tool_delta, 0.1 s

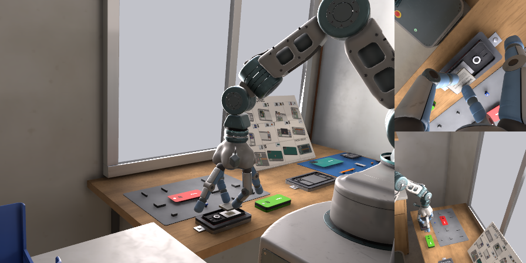R 108 353 840, 0 100 1, -62 -1 79, 15, tips 0 -17 157, 107 0 151, 0 17 157, -108 0 151. Camera 1162, 1 21 98, 100 -5 0

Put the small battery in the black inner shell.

R504495501501500500485t500504498i500500500m500494497r500500500
